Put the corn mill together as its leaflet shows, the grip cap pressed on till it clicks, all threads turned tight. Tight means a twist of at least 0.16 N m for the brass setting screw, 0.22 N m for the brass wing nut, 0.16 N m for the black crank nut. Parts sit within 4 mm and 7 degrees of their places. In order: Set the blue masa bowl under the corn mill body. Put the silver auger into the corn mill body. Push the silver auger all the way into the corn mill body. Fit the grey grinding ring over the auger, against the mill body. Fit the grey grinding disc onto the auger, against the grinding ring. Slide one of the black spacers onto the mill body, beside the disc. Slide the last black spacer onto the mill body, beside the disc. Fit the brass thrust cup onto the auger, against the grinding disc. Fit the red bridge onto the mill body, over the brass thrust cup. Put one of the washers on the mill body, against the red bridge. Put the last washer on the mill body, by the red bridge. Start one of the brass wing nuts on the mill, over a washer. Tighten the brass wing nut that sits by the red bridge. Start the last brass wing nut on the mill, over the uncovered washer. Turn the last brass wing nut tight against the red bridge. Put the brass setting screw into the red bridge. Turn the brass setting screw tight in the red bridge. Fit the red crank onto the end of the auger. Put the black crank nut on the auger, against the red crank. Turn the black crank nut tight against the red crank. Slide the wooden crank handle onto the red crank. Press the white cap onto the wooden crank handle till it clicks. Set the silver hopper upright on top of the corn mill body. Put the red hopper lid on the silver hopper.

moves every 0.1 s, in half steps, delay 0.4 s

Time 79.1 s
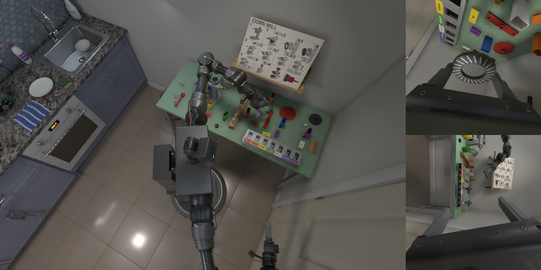C568 R566803238514524596484405526110e494806163 L584809416570565472526513596088e492765474

L411466568482486486500e392602465
L413470568481488488500e400596457
L412474570481488488500e411584450
L411478574479488487500
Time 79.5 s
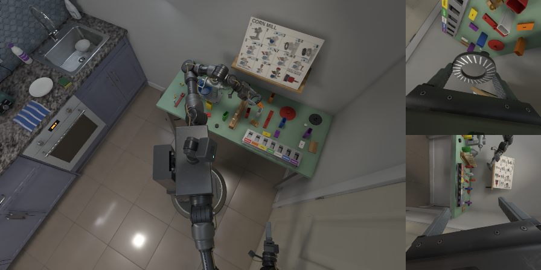C568 R566803238514524596484405526110e494806163 L569801427578557472518522596088e465781476

L410482572479488487500
L409488574479488487500e417544439
L411492574479490487500e415528439
L410496576479490487500
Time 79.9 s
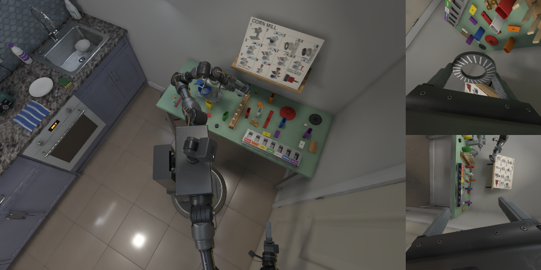C568 R566803238514524596484405526110e494806163 L548795442585544473512535593088e444800468

L410500576479490487500
L409506574479490487500
L411512574478492484500
L411518574478492484500
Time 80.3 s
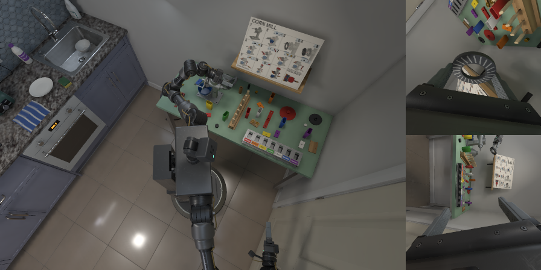C568 R566803238514524596484405526110e494806163 L530793457591533474508547588088e427810456

L411524574477492486500
L412532570477492486500
L415538567477494486500
L416546565477494486500e473462493
